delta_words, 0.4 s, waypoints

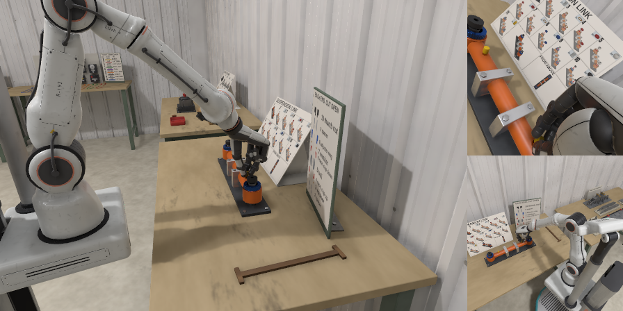R 33 443 937, -1 100 0, 74 1 67, 1, tips 22 54 177, 34 76 179, 9 77 179, -14 59 84, -31 58 76. Base. Camera 549, -1 38 93, 100 3 0

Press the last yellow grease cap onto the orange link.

R down 2 tipaway 0 close 1t501505499i499496499m500497498r500500501l501500500 B500500500
